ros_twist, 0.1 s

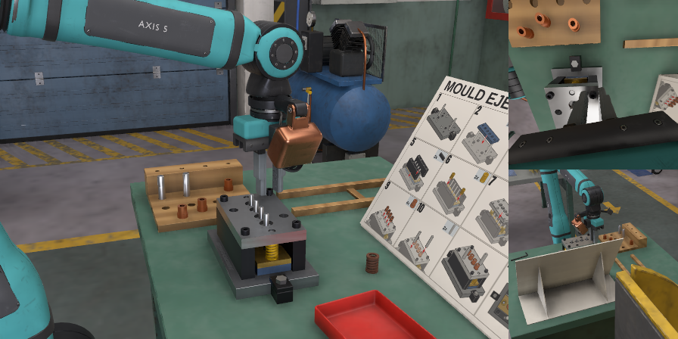R 424 62 101, 0 0 -100, 98 20 0, 21. Camera 170 -744 431, 26 91 -34, 96 -27 -1

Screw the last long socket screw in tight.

twist: {linear: {x: 0.000, y: 0.000, z: 0.000}, angular: {x: 0.02, y: 0.02, z: 2.09}}
gripper: {position: 0.020}
